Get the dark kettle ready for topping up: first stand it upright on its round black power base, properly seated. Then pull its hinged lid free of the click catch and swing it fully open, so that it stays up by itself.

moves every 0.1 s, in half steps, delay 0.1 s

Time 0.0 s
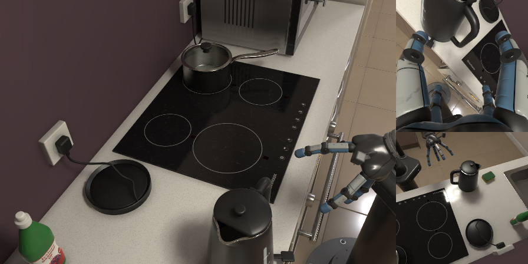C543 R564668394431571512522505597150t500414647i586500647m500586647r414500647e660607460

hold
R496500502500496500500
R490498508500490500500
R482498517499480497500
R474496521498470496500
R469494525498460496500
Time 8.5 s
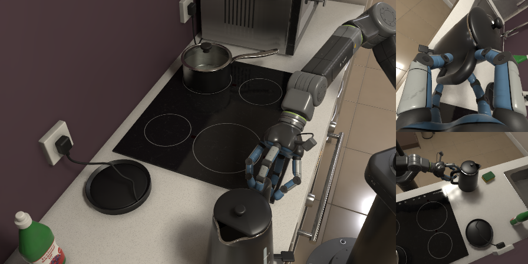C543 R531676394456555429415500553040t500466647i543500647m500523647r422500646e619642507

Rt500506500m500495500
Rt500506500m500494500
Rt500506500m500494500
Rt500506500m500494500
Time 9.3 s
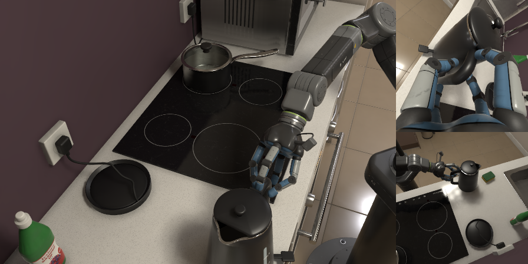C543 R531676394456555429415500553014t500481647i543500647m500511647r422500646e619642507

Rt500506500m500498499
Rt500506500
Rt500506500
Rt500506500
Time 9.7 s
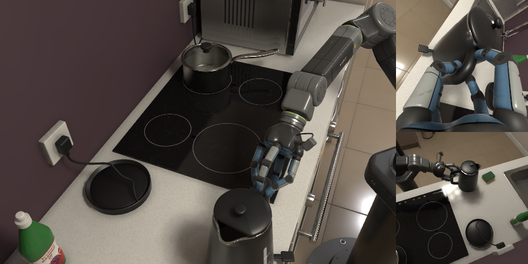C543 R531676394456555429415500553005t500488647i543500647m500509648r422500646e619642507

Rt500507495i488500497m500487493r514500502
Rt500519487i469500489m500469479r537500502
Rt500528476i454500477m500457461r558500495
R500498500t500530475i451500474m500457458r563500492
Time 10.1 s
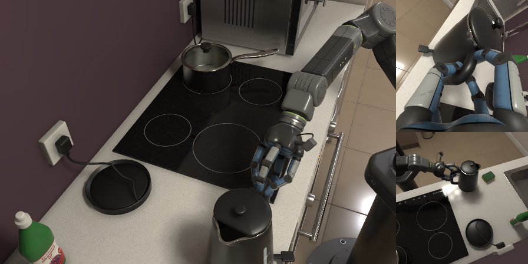C543 R531676394456555429415500553000t500491646i542500646m500507647r424500646e619642507

R498486503t500525481i458500481m501463468r553500497
R496472507t500523483i460500483m501464470r550500498
R495452511496502502500t500525480i456500479m501461464r556500495
R492434516496506502500t500528477i452501475m502458459r562500492
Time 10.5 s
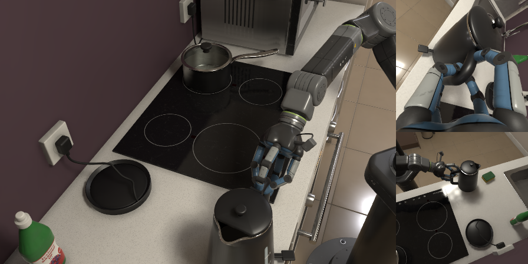C543 R531676394457556430415500552000t500493645i541500645m499506646r425500646e619641507

R490430527497518505500i453500475
R487434542496530507500
R488452547496540507500r562503493
R488466547494546508500
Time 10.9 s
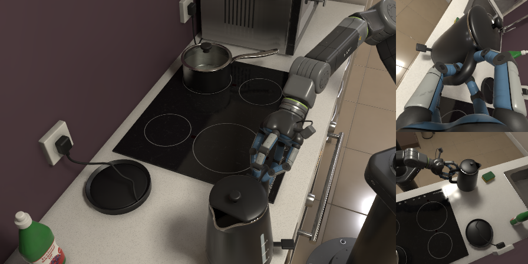C543 R529666399450558435420499560000t500493645i540500645m499506646r425499646e626634504

R488480540494550508500
R488488536496552509500
R488492528496552509500e603400381
R486492524498550511500e598408359
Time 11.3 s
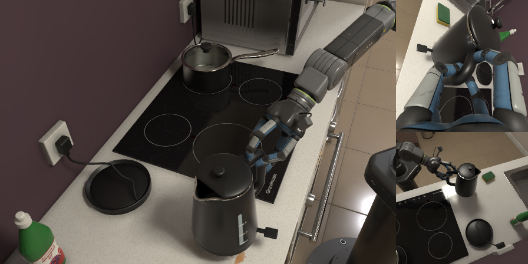C543 R527664405436557449436497577000t500493645i540500645m499506646r425499646e637623497

R483492518498550511500e587422344
R481494514499550509500e570440340
R477498509499552509500t500527478m503458459r561502492e550458348
R471500507499552509500e526472363
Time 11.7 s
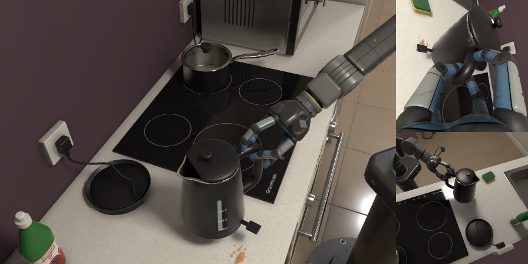C543 R525663409422556471462495592000t500493645i540500645m499506646r425500646e651609470

R465500506499552509500e505484381
R459496504499552512500
R455492503499552512500
R450490503501552513500
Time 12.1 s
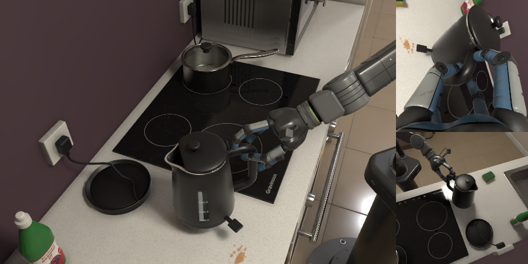C543 R521664410418556491485494599000t500493645i540500645m499506646r425500646e652607456

R447488504501552513500
R443490503503552514500t500527479i453502475m504458460r560502493
R437490501503552514500
R431490500504552512500e440546374
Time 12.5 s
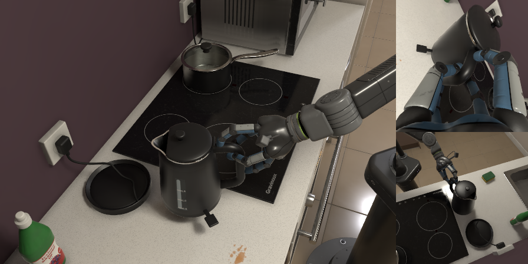C543 R513665411418555514512493599000t500493645i540500645m499506646r425500646e645609440

R424492503504552512500
R418492501506552513500
R408494504506552513500
R403494505506548513500
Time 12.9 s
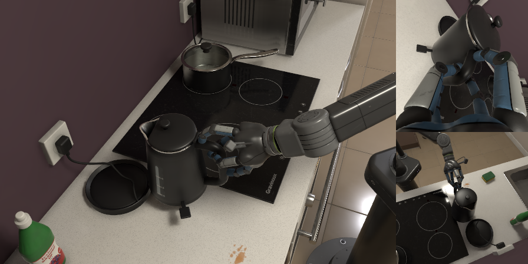C543 R502665413424554537539492592000t500493645i540500645m499506646r425500646e634617422

R402498507507544512500
R407498510507536512500t499526479i453503475e374608469
R423498511507528512500e390594492
R440496511505520511500
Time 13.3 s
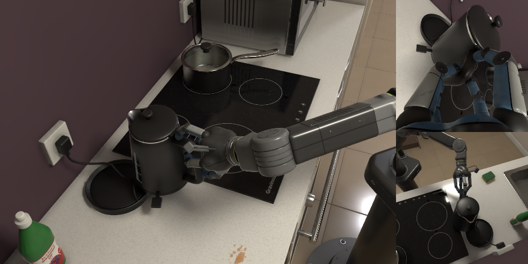C543 R488666415435552556561491579000t500493645i540500645m499506646r425500646e615632411

R461492508505512511500
hold
hold
hold
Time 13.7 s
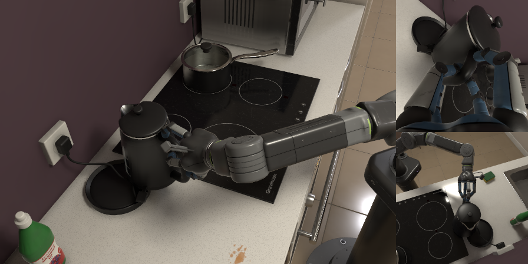C543 R481666417440551561568492573000t500493645i540500645m499506646r425500646e603643413

hold
Rt499526480i453504475r559501493
R498492499
R498492499
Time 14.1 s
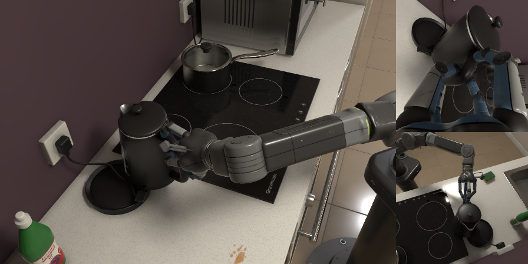C543 R480666417440551561568492573000t500493645i540500645m499506646r425500646e602643413

hold
R498492503507506507500
R496494509508510506500
R499500512m505458459
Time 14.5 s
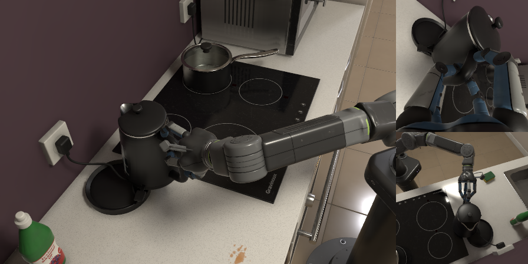C543 R480666417440551562568492573000t500493645i540500645m499506646r425500646e602643413

R502506511t499525481m505458460r558503494e497502501
R504508508506504506500
R501508503507502507500
R498508496508500510500
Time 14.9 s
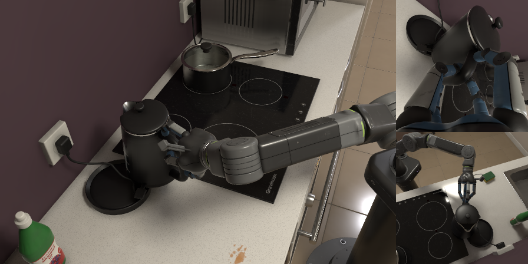C543 R480667419443551564571491570000t500493645i540501645m499506646r425499646e600645414

R494506491509500511500
R492506490511500509500t499525481r558504494
R491504492
R492502497509496508500
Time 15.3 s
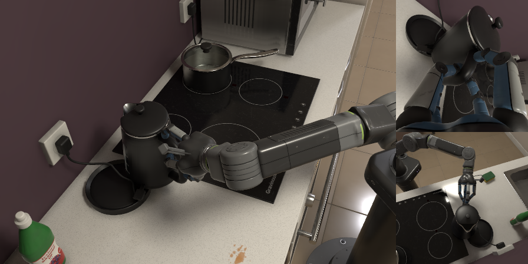C543 R480670418442549565571492570000t500493645i540501645m499506646r425500646e600646413

R496500502507492507500t499524482m506458459r557504494
R499496509507484507500
R502494516507480507500
R503494521507474507500
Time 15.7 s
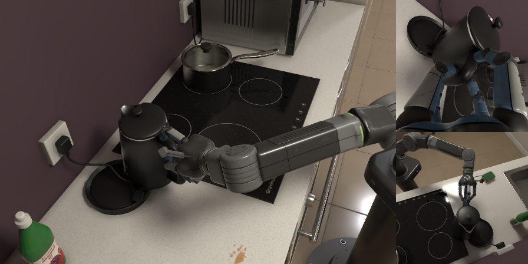C543 R479671418440548564569492572000t500493645i540500645m499506646r425500646e601644413

R502494523506470506500
R502494523506468506500
R501494524506466506500
R499494523506466506500
